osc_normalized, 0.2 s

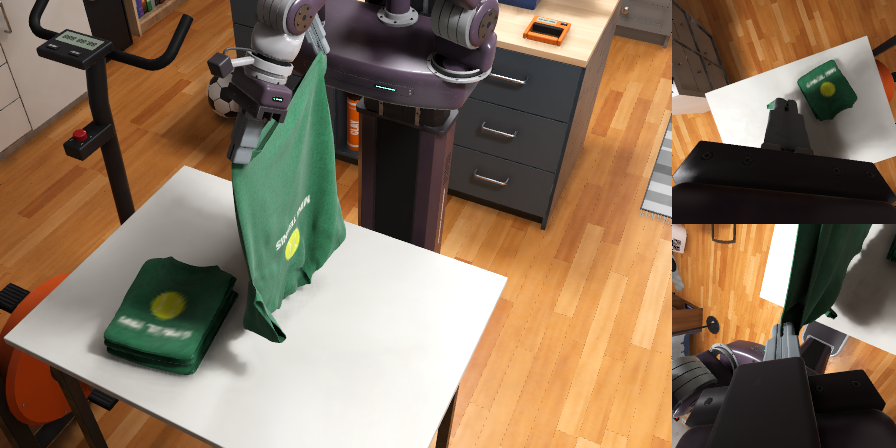R 283 -1 1302, 14 50 -85, 47 -80 -39, 2. L 605 36 1302, 47 -15 -87, -47 -88 -10, 3. Base. Camera 1300 578 1984, -63 -35 -69, -47 88 -1

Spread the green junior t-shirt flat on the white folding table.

[0.000, 0.000, 0.000, 0.000, 0.000, 0.000, 1.00, 0.004, 0.000, 0.002, 0.000, 0.000, 0.000, 0.97, 0.000, 0.000, 0.000]
